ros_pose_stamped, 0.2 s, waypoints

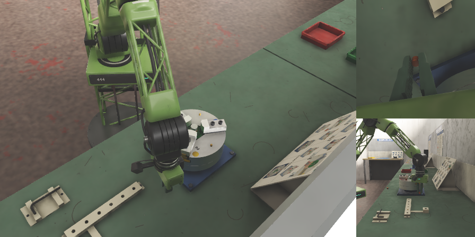R 867 206 33, 0 0 -100, -93 -38 0, 13. Base. Camera 1359 180 838, -69 7 -72, 8 100 2
pose: {position: {x: 0.8665, y: 0.2059, z: 0.0328}, orientation: {x: 0.830, y: -0.558, z: -0.002, w: 0.001}}
gripper: {position: 0.0126}
base: {forward: 0.0000, left: 0.0000, turn_left: 0.000}

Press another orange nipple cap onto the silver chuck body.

pose: {position: {x: 0.8626, y: 0.2047, z: 0.0668}, orientation: {x: 0.825, y: -0.565, z: -0.002, w: 0.001}}
gripper: {position: 0.0000}
base: {forward: 0.0000, left: 0.0001, turn_left: 0.000}
